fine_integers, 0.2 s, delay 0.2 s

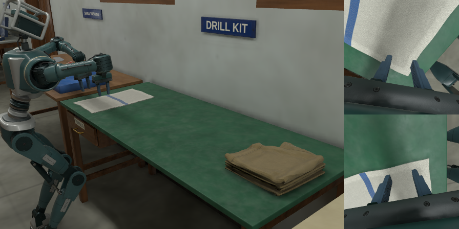R 406 -116 915, 2 0 -100, -100 -2 -2, 44. L 367 86 910, 10 -1 -99, -94 -33 -10, 42. Base. Camera -367 -2040 1519, 51 78 -35, 83 -56 -4
40570,-11647,91506,-22324,21887,-291,4444,36706,8569,90960,-25167,17825,-1355,4188,0,0,0

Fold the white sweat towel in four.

34614,-8990,88967,-22288,21853,-405,4044,32931,13213,89079,-22796,20979,-630,3931,0,-6,0
